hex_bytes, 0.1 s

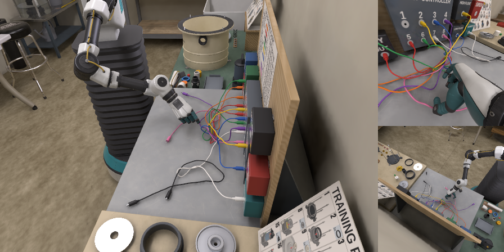R -11 752 954, 44 87 23, 46 0 -89, 37, tips 15 12 112, 15 83 114, 6 44 74, -10 40 66, -21 39 59. Base. Camera 1583, -3 64 77, 100 5 0

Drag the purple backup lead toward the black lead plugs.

81E7FF81F800800800AF180B84E7C080C79C7BC800800800800800800800800800800800800
